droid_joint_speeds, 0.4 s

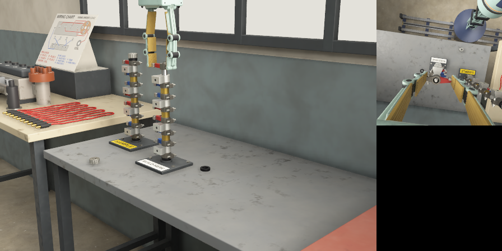R joints 34 31 110 0 40 -34, 612 -395 1055, 0 0 -100, 1 100 0, 82. Torso joints 162. Camera -299 -1497 1227, 66 71 -26, 73 -68 -1

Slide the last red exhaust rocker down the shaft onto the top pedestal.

[0.00, 0.04, 0.02, 0.00, -0.07, 0.00, 0.59, 0.000]
